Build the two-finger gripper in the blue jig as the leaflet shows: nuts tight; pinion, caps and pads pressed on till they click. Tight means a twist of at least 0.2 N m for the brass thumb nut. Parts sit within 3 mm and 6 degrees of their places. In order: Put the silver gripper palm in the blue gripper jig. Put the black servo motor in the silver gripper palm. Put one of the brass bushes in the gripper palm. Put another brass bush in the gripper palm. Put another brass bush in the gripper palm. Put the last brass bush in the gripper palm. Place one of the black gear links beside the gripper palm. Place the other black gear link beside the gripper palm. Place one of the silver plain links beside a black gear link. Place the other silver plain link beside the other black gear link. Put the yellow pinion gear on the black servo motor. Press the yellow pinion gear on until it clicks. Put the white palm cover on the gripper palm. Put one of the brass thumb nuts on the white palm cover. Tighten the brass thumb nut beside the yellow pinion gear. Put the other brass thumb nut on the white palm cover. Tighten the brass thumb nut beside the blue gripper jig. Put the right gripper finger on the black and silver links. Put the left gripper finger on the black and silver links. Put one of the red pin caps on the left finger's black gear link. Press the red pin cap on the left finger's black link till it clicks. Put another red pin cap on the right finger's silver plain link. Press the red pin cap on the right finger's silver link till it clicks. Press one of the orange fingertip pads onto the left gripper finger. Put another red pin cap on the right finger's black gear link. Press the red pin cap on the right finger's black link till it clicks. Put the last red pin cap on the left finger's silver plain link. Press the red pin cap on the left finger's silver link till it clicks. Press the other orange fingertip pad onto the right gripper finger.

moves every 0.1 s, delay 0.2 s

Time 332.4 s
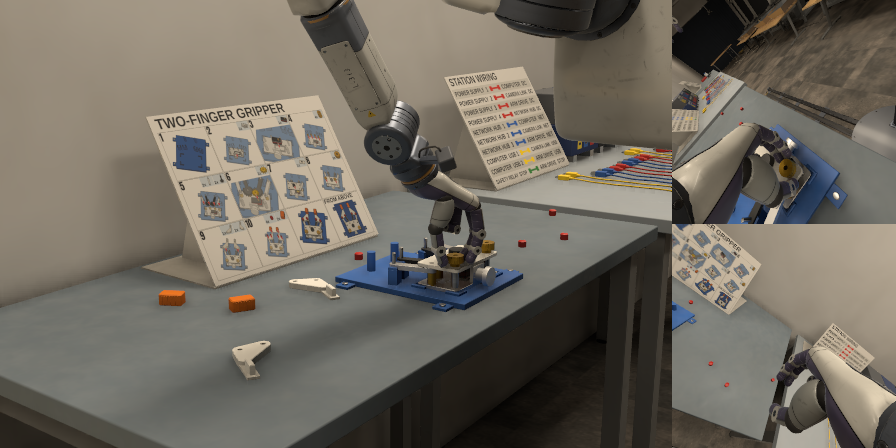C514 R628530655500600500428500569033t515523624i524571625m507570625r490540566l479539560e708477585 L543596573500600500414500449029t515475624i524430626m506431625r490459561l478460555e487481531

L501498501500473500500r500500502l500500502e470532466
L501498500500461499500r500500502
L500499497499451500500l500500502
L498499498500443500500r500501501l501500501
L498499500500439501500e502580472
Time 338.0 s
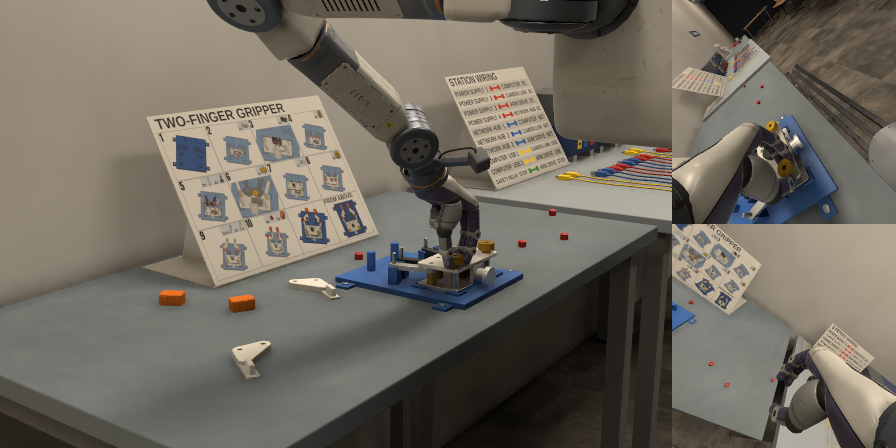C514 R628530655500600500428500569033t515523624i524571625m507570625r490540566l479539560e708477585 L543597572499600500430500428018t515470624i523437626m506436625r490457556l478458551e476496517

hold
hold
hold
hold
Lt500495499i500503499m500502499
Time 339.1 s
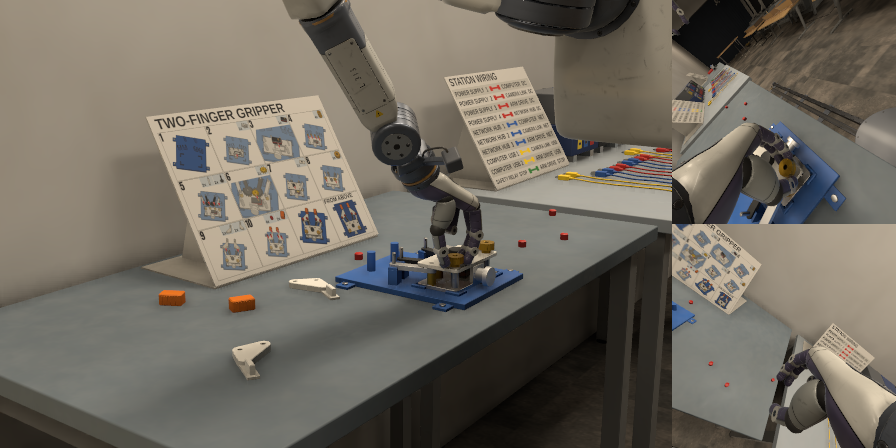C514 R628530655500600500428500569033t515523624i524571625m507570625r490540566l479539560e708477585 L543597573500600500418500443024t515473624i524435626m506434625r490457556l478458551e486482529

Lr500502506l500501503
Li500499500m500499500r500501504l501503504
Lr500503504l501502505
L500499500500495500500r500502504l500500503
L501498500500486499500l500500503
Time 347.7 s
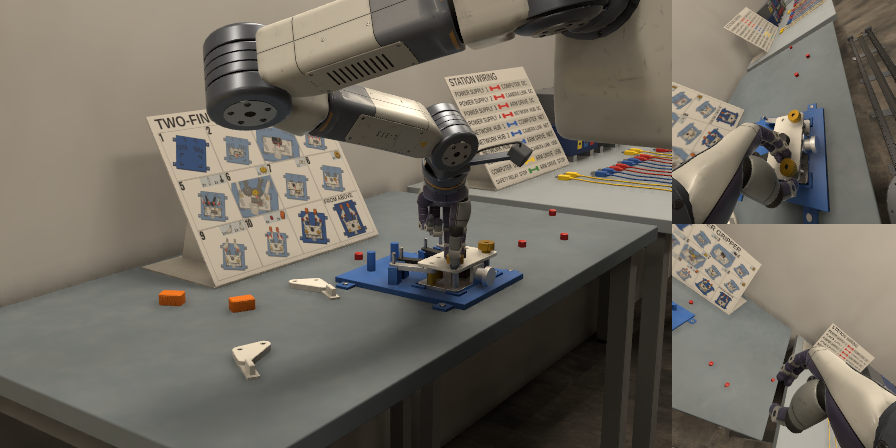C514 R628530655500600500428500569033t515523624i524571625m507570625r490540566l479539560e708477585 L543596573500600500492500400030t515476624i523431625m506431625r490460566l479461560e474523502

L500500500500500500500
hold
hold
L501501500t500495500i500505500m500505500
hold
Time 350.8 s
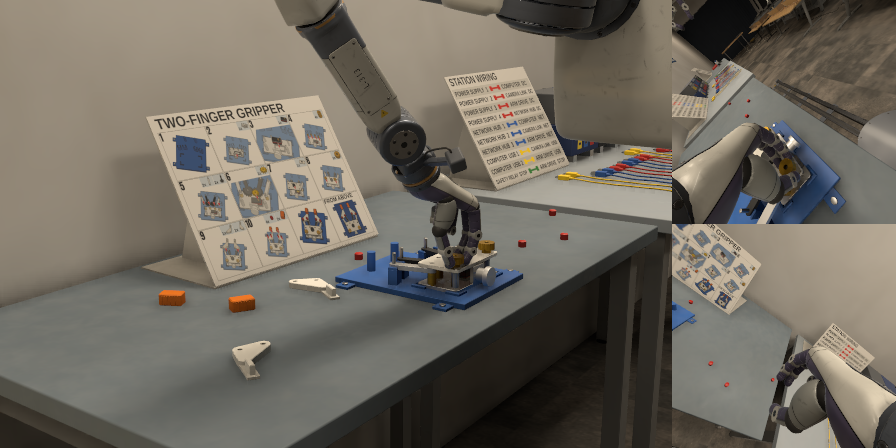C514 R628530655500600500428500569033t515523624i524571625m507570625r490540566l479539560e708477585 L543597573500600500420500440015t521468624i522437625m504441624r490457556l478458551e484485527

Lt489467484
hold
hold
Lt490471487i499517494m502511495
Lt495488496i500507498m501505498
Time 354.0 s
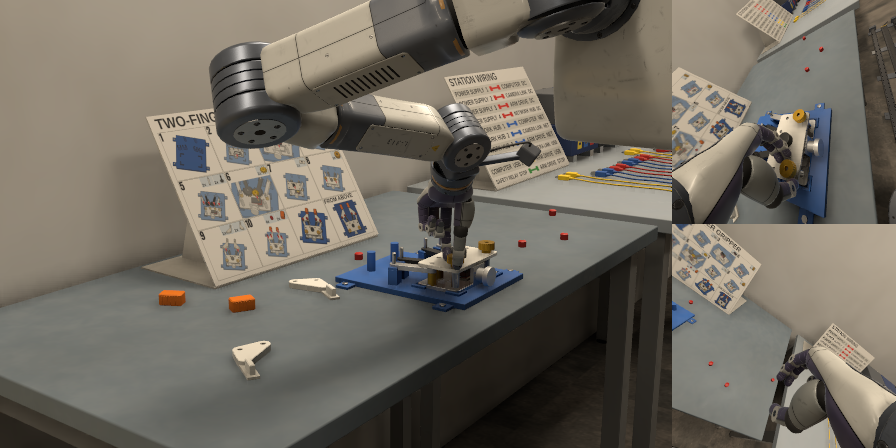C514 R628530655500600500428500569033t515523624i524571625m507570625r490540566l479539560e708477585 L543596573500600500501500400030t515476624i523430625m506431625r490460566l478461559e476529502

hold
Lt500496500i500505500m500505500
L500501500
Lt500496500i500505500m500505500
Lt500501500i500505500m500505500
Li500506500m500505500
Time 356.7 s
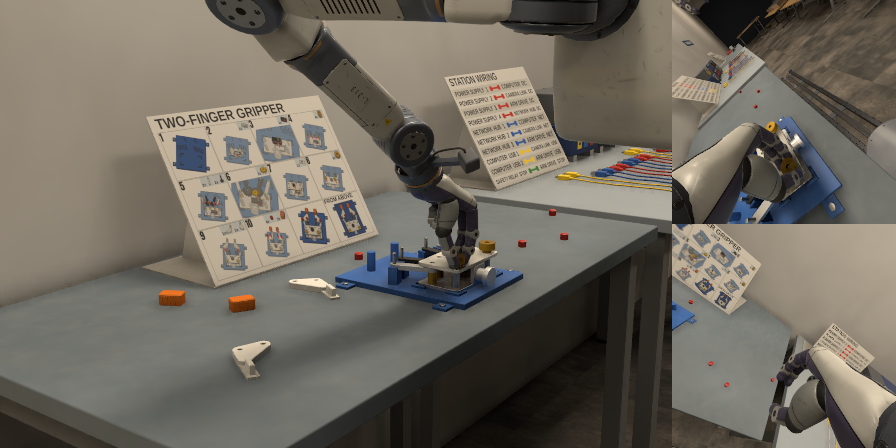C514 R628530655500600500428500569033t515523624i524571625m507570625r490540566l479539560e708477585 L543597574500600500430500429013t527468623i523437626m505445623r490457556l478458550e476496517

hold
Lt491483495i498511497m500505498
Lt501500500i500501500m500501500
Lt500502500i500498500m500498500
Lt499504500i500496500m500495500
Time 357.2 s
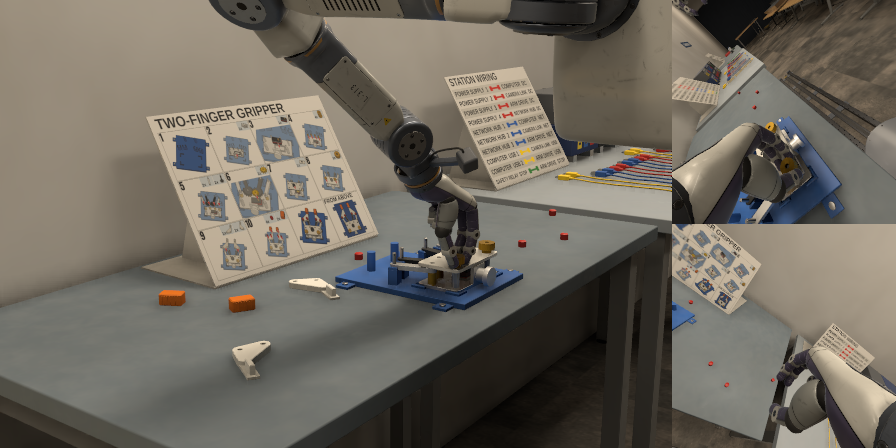C514 R628530655500600500428500569033t515523624i524571625m507570625r490540566l479539560e708477585 L543597573500600500429500429012t527468623i524437626m505444624r490457556l478458550e477495517

Lt495509500i500491499m501486500r500501502l500501501
Lt491509500i499492499m501485500r500504504l501502505
Lt491505501i499497500m502489501r500501505l500501504
Lt493501501i500501500m501497501r500501503l501502504
Lt496499500i500502500r500499504l501501504
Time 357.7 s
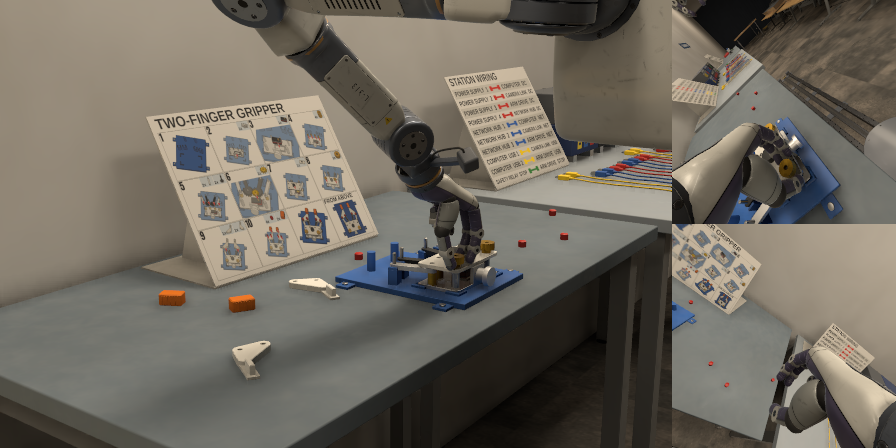C514 R628530655500600500428500569033t515523624i524571625m507570625r490540566l479539560e708477585 L543597573500600500429500430032t523477624i524428625m505432624r490459558l478459552e477495518

Lm500502500l501501504
Lt499499500r500499503
Lt499500500r500500502
Ll500500501
Lr500501501
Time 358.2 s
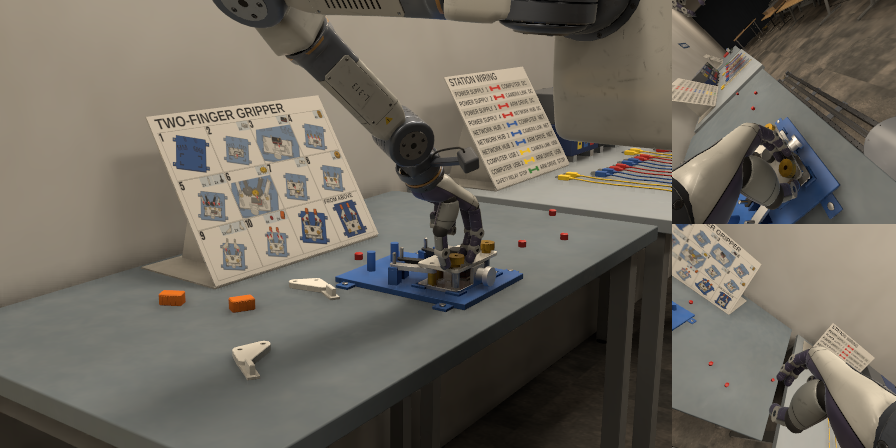C514 R628530655500600500428500569033t515523624i524571625m507570625r490540566l479539560e708477585 L543597573500600500429500430033t516477624i524429625m506429625r490459564l479461559e477495518

Lr500501501
hold
L500497500
L500491500
L500479500
L500469500
L500464500
L500467500
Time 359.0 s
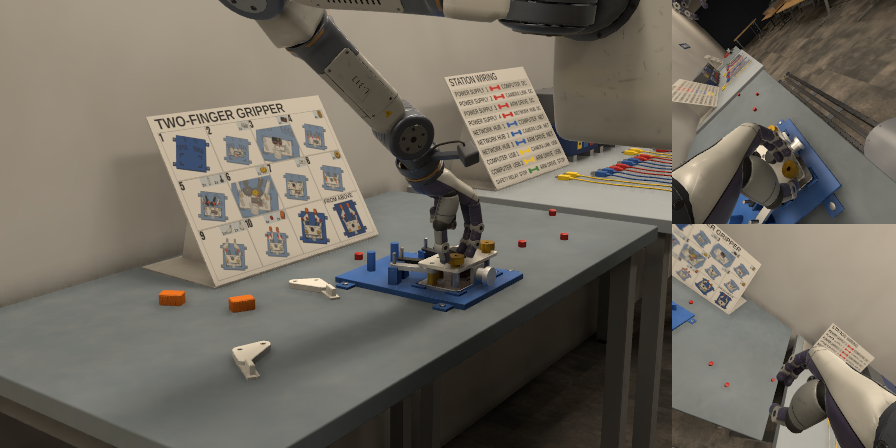C514 R628530655500600500428500569033t515523624i524571625m507570625r490540566l479539560e708477585 L543593573500600500429500430033t515478624i524429625m506429625r490460566l479461560e477491518

L500478500
L500489500
hold
hold
hold
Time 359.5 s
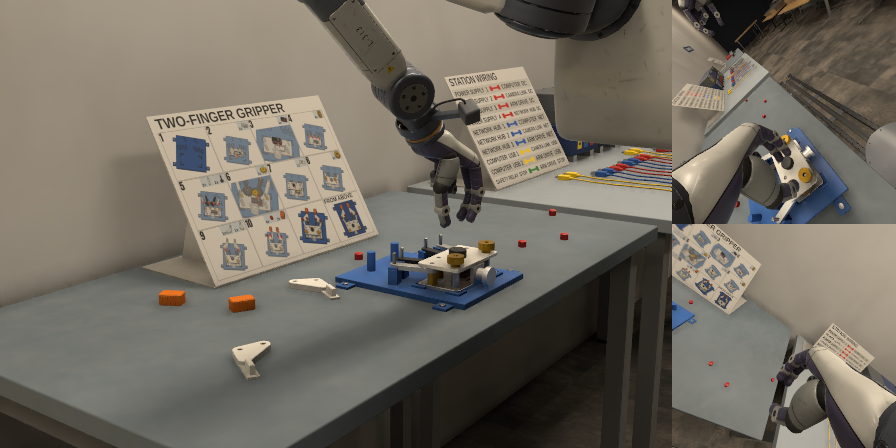C514 R628530655500600500428500569033t515523624i524571625m507570625r490540566l479539560e708477585 L543580573500600500429500430033t515478624i524429625m506429625r490460566l479461560e481475518

hold
B500495500
B502483500
B504467499
B504454498
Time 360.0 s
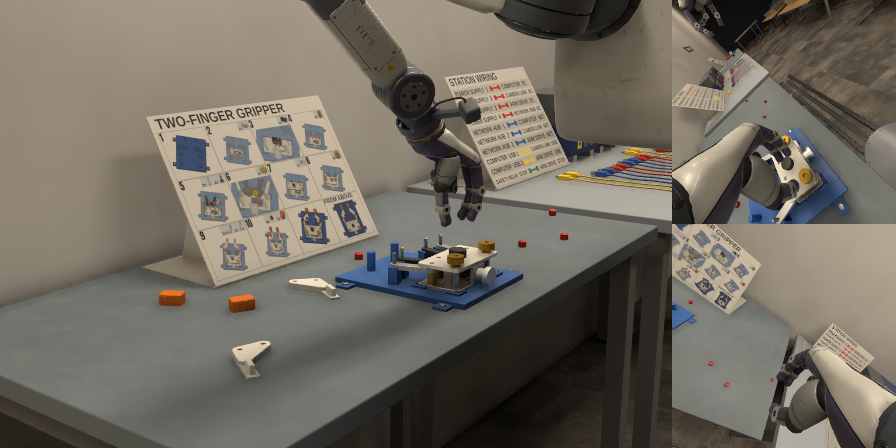C514 R629530655500600501428500569033t515523624i524571625m507570625r490540566l479539560e708477585 L544580573500600500429500430033t515478624i524429625m506429625r490460566l479461560e481475519

B505447498
R504502503499500501500 B505450499
B504461499
B503478499
hold
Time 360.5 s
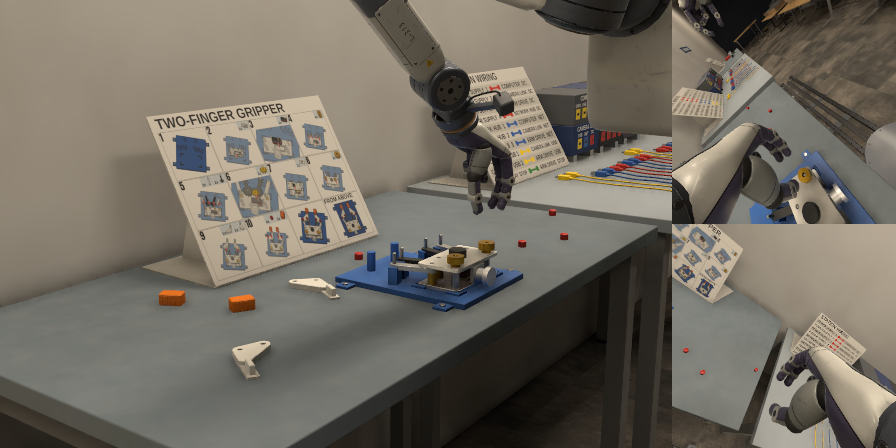C514 R645531675500600499428500570033t515523624i524571625m507570625r490540566l479539560e722477602 L560580594500600499428499430033t515478624i524429625m506429625r490460566l479461560e495475537

hold
R498498497
hold
hold
hold
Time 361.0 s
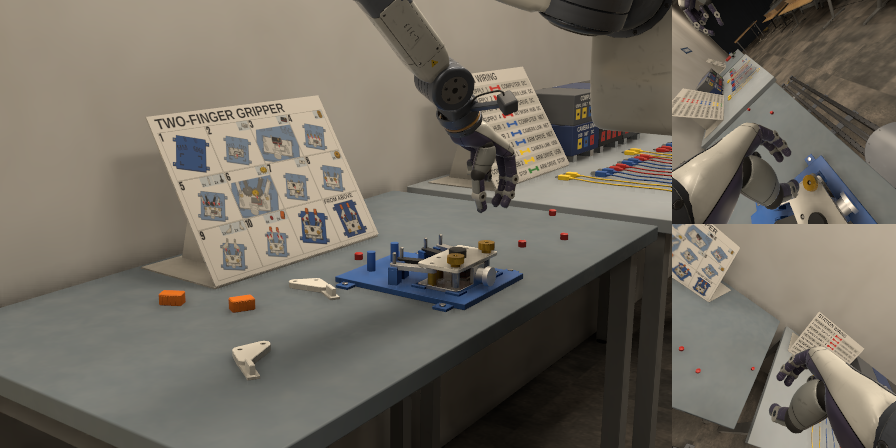C514 R646530676500600500428500570033t515523624i524571625m507570625r490540566l479539560e725478606 L560580595500600500428500430033t515478624i524429625m506429625r490460566l479461560e498475541

hold
hold
hold
hold
hold
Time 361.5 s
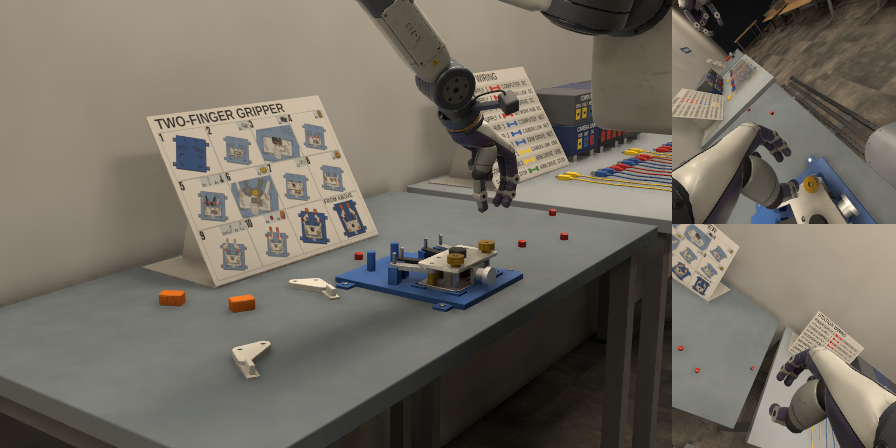C514 R646530677500600500428500570033t515523624i524571625m507570625r490540566l479539560e725478606 L561580595500600500428500430033t515478624i524429625m506429625r490460566l479461560e498475541

hold
L500500500499499499500
L501499500499497498500
L501498501498495496500
L502497502497492494500
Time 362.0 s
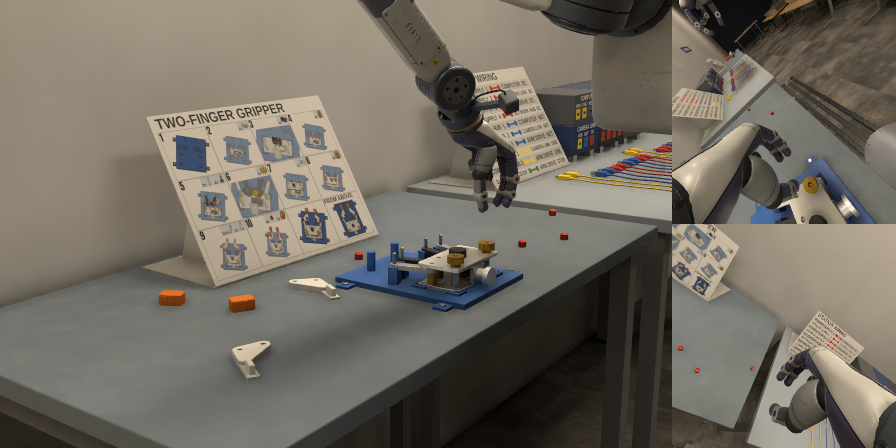C514 R646530677500600500428500570033t515523624i524571625m507570625r490540566l479539560e725478606 L561580595501600499429500430033t515478624i524429625m506429625r490460566l479461560e498475542

L502496503495490492500
L503495504494487490500
L503494505494485488500e495505494
L503492507493482486500e492509491
L502491509492481485500e493509492
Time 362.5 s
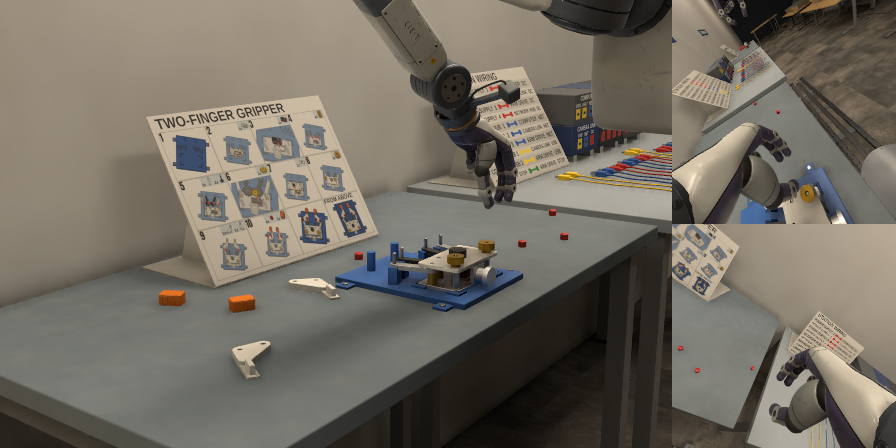C514 R646530677500600500428500570033t515523624i524571625m507570625r490540566l479539560e725478606 L562579596511599494439502421033t515478624i524429625m506429625r490460566l479461560e498475541

L501489511491479483500e494506492
L501487513491476481500
L499485516490474479500
L496484518490472477500
L493483521490471475500
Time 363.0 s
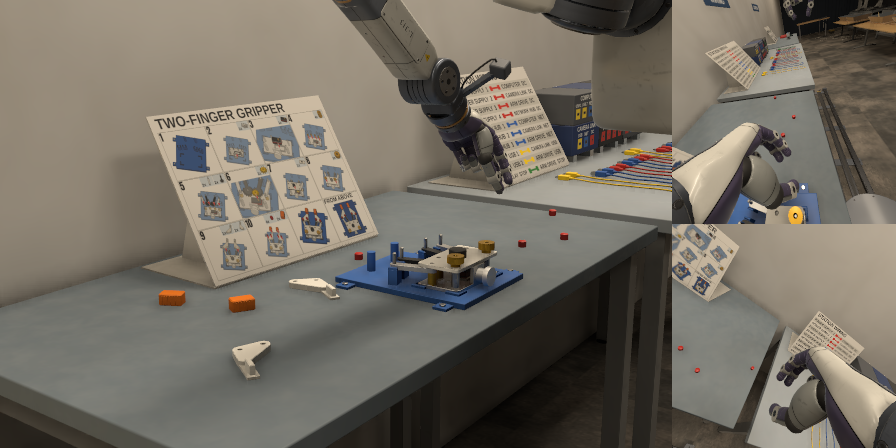C514 R646530677500600500428500570033t515523624i524571625m507570625r490540566l479539560e725478606 L565573601544589490473502404033t515478624i524429625m506429625r490460566l479461560e495478537

L488481524489469474500
L483481526489467472500e494505489
L478480527489466471500e494505488
L472481528489464469500e494508488
L464482528489463468500e494508487
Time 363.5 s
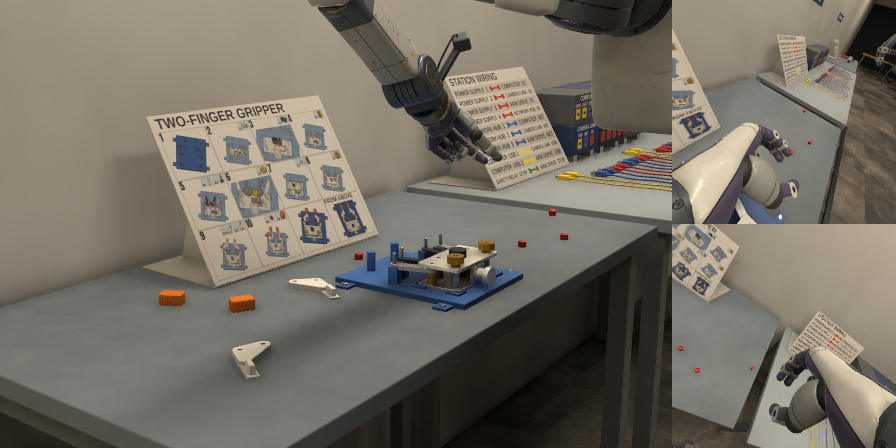C514 R646530677500600500428500570033t515523624i524571625m507570625r490540566l479539560e725477606 L561563613578562508522485404033t515478624i524429625m506429625r490460566l479461560e491482531

L457484527489462467500e494509486
L451487524490461465500e494510486
L445489521490459465500e494508484
L439494516491458464500e494509483
L434499511491458463500e494510482
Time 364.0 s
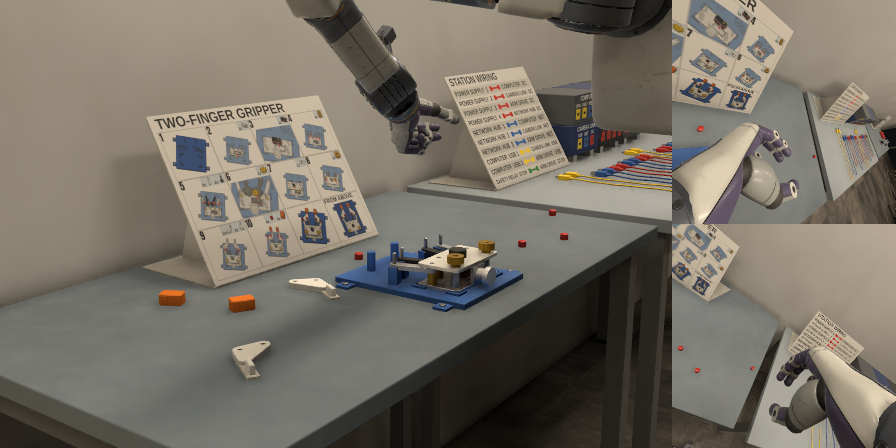C514 R646530677500600500428500570033t515523624i524571625m507570625r490540566l479539560e725478606 L541553628582520554555446436033t515478624i524429625m506429625r490460566l479461560e488486525

L431504504492458463500e495510484
L430507498492457462500e496508485
L434509493493457461500e496508484
L437509490495457461500e497507486
L442512485496458460500e497508485
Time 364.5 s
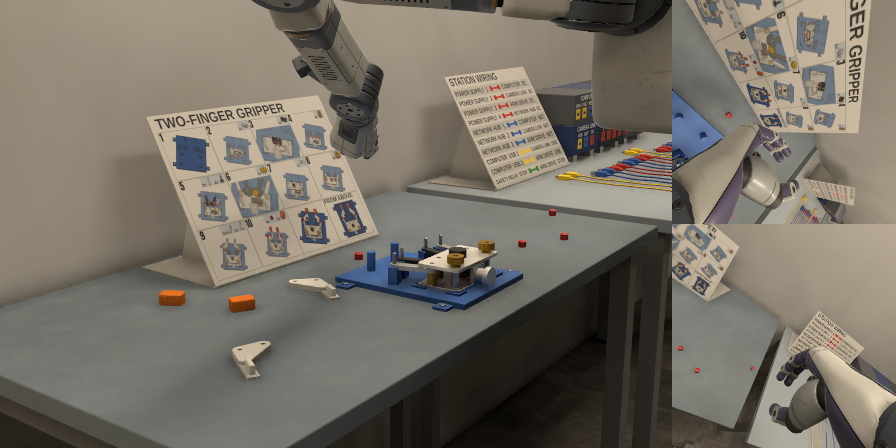C514 R646530677500600500428500570033t515523624i524571625m507570625r490540566l479539560e725477606 L507553632530494595537409483033t515478624i524429625m506429625r490460566l479461560e485491516

L447516479496459461500e498506487
L453518474496459461500e498505486
L459520470496460462500e498507485
L467521468497461462500
L475523467497462462500
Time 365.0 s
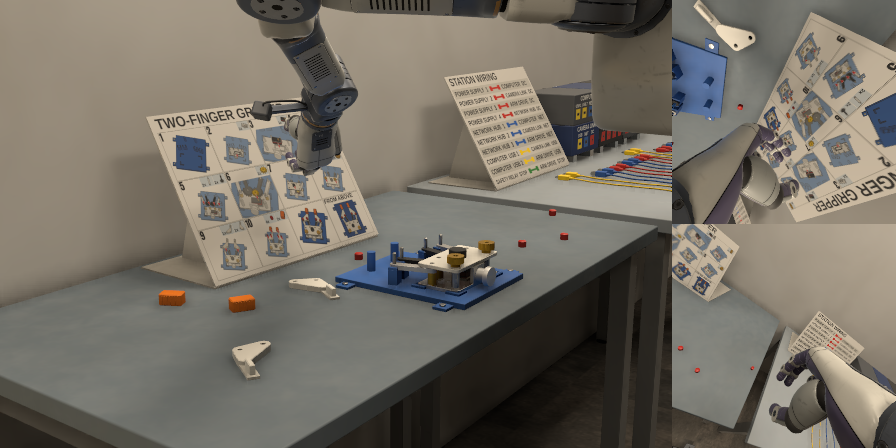C514 R646530677500600500428500570033t515523624i524571625m507570625r490540566l479539560e725478606 L478560623459505591478403496033t515478624i524429625m506429625r490460566l479461560e484494509

L482522467497463463500
L489520469497465464500
L495518469497466465500e500507486
L501515472497468467500
L505512474497470468500
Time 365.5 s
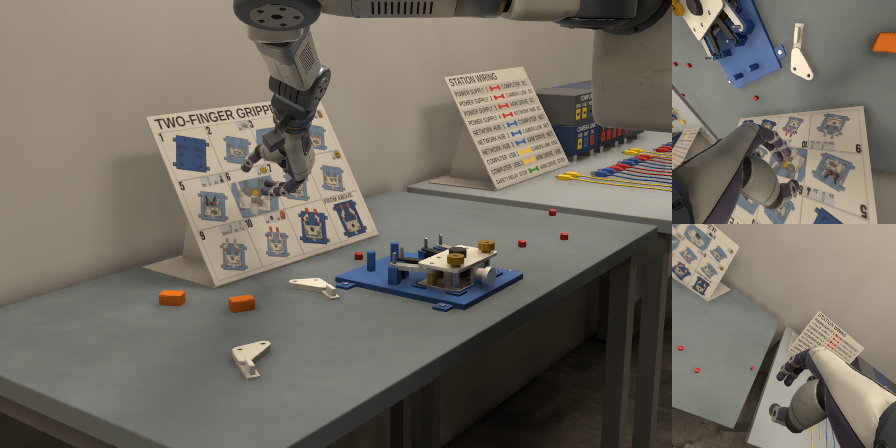C514 R646530677500600500428500570033t515523624i524571625m507570625r490540566l479539560e725477606 L467572606429546553434431471033t515478624i524429625m506429625r490460566l479461560e484496503

L508509478497472469500
L510506481497474470500
L512502484498476472500
L513501486498478474500e500501492
L513498489498480476500
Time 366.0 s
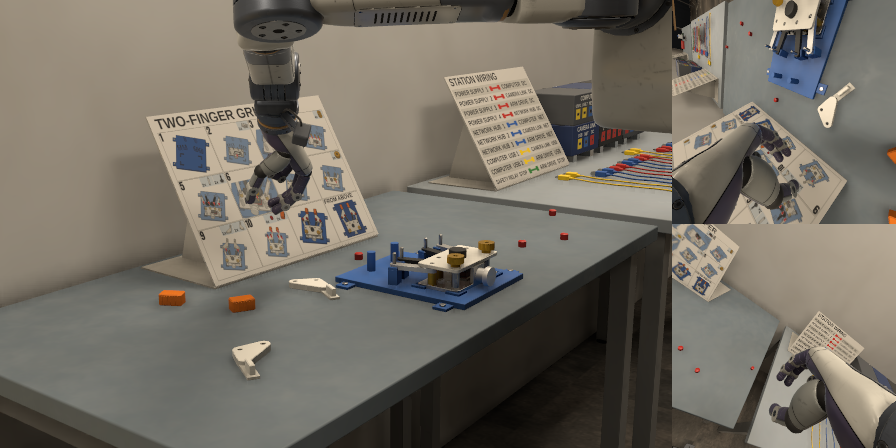C514 R646530677500600500428500570033t515523624i524571625m507570625r490540566l479539560e725477606 L471578593446583518428467438033t515478624i524429625m506429625r490460566l479461560e484500497

L512496492498483478500
L511495493498485480500
L510495494498487482500
L509494496499488484500e500499496
L508494497499490486500
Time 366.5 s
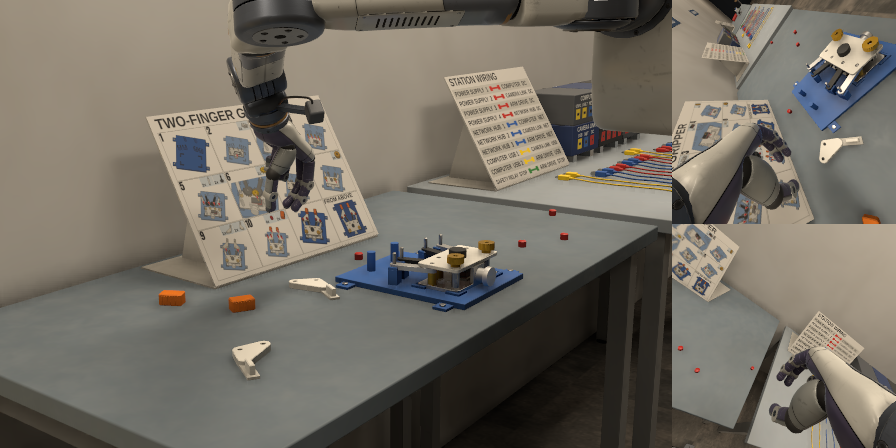C514 R646530677500600500428500570033t515523624i524571625m507570625r490540566l479539560e725478606 L478578588478598503442490419033t515478624i524429625m506429625r490460566l479461560e484501493

L506494498500492489500
L504495499500494491500
L503497499500496494500
L501498499499498496500
L501499500
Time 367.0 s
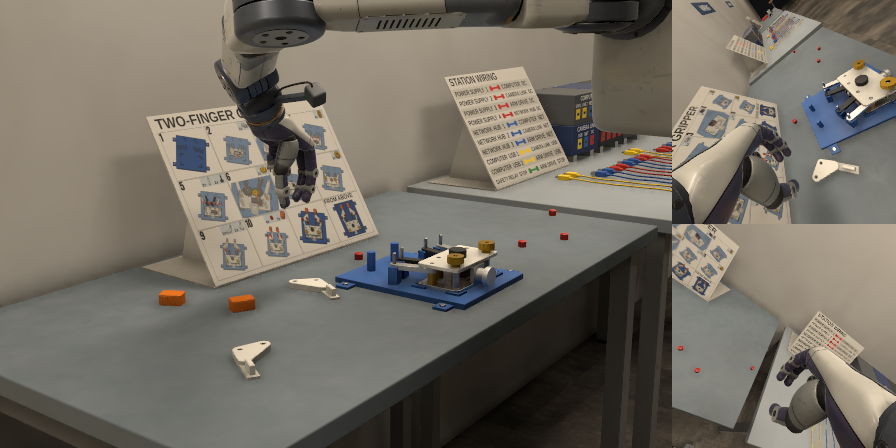C514 R646530677500600500428500570033t515523624i524571625m507570625r490540566l479539560e725478606 L482575586498600500453499412033t515478624i524429625m506429625r490460566l479461560e484501490

hold
hold
hold
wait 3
L499500499
hold
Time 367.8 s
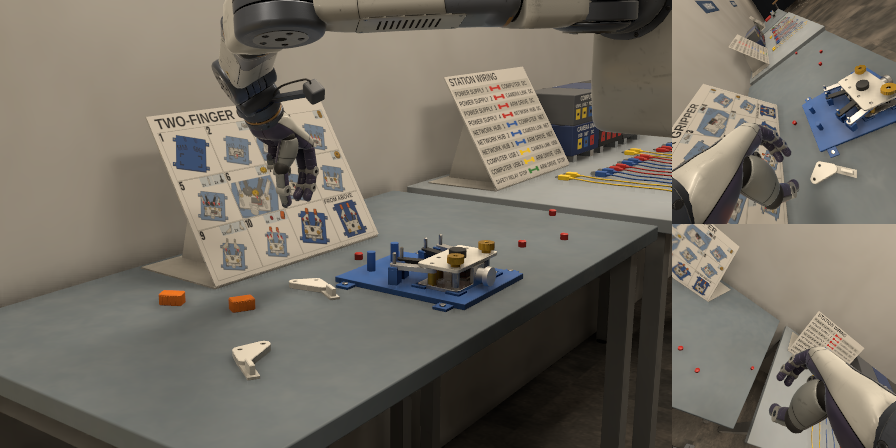C514 R646530677500600500428500570033t515523624i524571625m507570625r490540566l479539560e725478606 L482575586500600500454500411033t515478624i524429625m506429625r490460566l479461560e484501490

hold
hold
Lt500506500i500494500m500493500
L500501500501499500500t500509500i500491500m500490500
L500503500t500508500
L500508500
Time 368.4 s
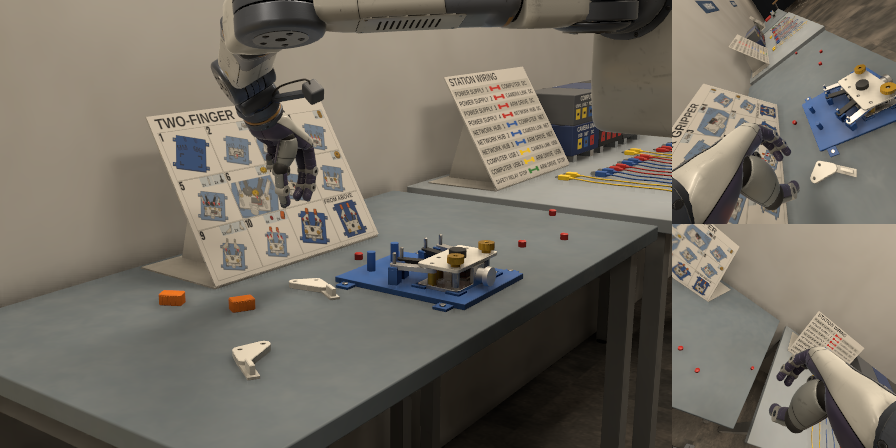C514 R646530677500600500428500570033t515523624i524571625m507570625r490540566l479539560e725478606 L482575586500600500454500411040t515481624i524425625m506425625r490460566l479461560e484501490

L500516500
L500524500
L500530501
L500533501e501514508
L500534500e501514509
